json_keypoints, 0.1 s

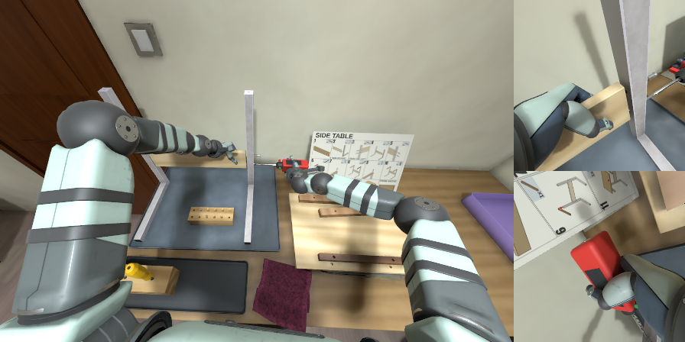R 703 -73 166, 97 20 13, 14 -2 -99, 7, tips 16 28 100, 17 51 102, 3 44 101, -10 52 101. L 661 154 185, 2 -47 -88, -100 -4 0, 9, tips 10 -21 104, 17 -43 104, 4 -43 105, -10 -43 102. Base. Head 6 48. Camera 160 26 698, 65 6 -76, 10 -100 1
{"right": {"points": [586.5, -97.1, 150.5, 701.3, -73.2, 179.3, 704.9, -73.7, 152.9], "thumb": [16.4, 28.1, 100.3], "index": [17.5, 50.8, 102.1], "middle": [3.2, 44.0, 101.1], "ring": [-10.0, 52.0, 101.3]}, "left": {"points": [658.6, 210.5, 290.9, 646.7, 153.5, 185.0, 675.9, 154.7, 185.1], "thumb": [9.5, -21.3, 104.2], "index": [16.7, -43.1, 104.5], "middle": [3.5, -43.0, 105.1], "ring": [-10.3, -43.1, 102.5]}, "base": [0.0, 0.0, 0.000], "head": [0.097, 0.835]}

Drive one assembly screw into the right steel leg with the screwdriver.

{"right": {"points": [586.2, -92.6, 152.0, 701.5, -68.8, 177.1, 704.2, -69.2, 157.3], "thumb": [20.5, 62.1, 80.3], "index": [16.5, 27.0, 91.2], "middle": [3.8, 37.4, 97.7], "ring": [-10.3, 46.4, 99.6]}, "left": {"points": [658.5, 210.8, 291.9, 650.9, 153.9, 186.1, 670.8, 154.7, 186.1], "thumb": [16.9, -70.3, 73.2], "index": [15.5, -17.2, 86.8], "middle": [4.8, -24.0, 92.1], "ring": [-9.1, -35.1, 98.5]}}
